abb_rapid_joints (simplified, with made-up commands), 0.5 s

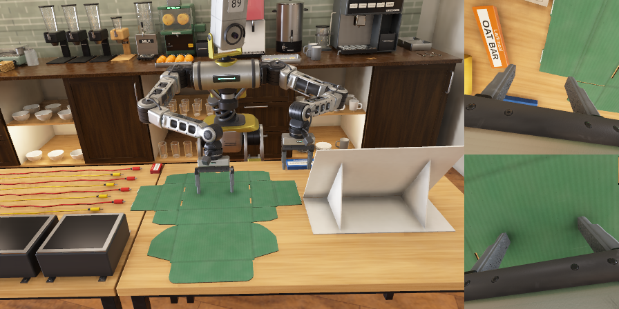R joints 79 18 -93 80 -111 77 -114, 526 -47 17, 23 0 -97, 0 -100 0, 110. L joints 71 50 -70 95 78 -94 42, 479 252 78, 4 -2 -100, -1 -100 2, 80. Torso joints 362. Base. Camera 1588 48 702, -89 -2 -46, 0 100 -4
T_ROB_R: MoveAbsJ [79.4,17.7,-93.0,80.4,-111.1,76.5,-114.3], v10, fine, tool0;
T_ROB_R: g_MoveTo 109.9;
T_ROB_L: MoveAbsJ [71.5,49.7,-70.0,95.2,78.1,-94.2,42.3], v10, fine, tool0;
T_ROB_L: g_MoveTo 80.0;
Set_torso [362.0];
Set_base [0.0,0.0,0.0];

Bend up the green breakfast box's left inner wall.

T_ROB_R: MoveAbsJ [77.9,17.0,-94.7,90.7,-113.4,79.4,-102.3], v150, fine, tool0;
T_ROB_R: g_MoveTo 110.0;
T_ROB_L: MoveAbsJ [69.9,48.2,-70.7,92.1,78.2,-93.4,40.8], v50, fine, tool0;
